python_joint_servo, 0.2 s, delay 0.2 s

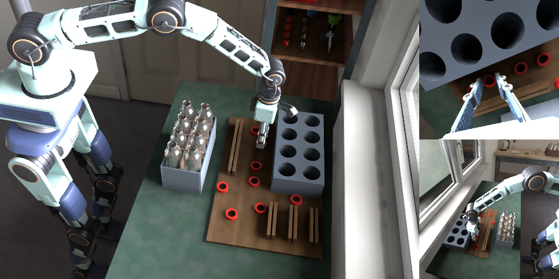R joints -11 70 4 60 -5 50 21, 654 148 55, 0 0 -100, -9 -100 -1, 35. Torso joints 452. Base. Camera 669 -811 1101, -13 65 -75, 98 21 1
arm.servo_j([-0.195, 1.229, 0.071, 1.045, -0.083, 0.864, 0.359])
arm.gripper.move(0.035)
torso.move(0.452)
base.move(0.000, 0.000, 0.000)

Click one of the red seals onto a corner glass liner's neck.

arm.servo_j([-0.143, 0.966, 0.075, 1.361, -0.078, 0.814, 0.326])
arm.gripper.move(0.026)
